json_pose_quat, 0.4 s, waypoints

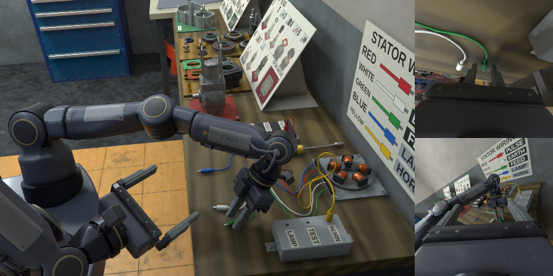R 339 -228 250, 86 51 -7, 44 -80 -40, 110. L 501 -129 22, -50 -2 -86, 3 -100 0, 32. Camera 280 -736 737, 21 78 -58, 96 -29 -4
{"right": {"position": [0.339, -0.228, 0.250], "rotation": [0.311, -0.730, -0.045, -0.607], "gripper": 0.110}, "left": {"position": [0.501, -0.129, 0.022], "rotation": [0.005, 0.965, 0.017, -0.261], "gripper": 0.032}}

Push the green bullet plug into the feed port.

{"right": {"position": [0.339, -0.228, 0.251], "rotation": [0.310, -0.730, -0.045, -0.607]}, "left": {"position": [0.501, -0.129, 0.017], "rotation": [0.005, 0.965, 0.017, -0.260]}}
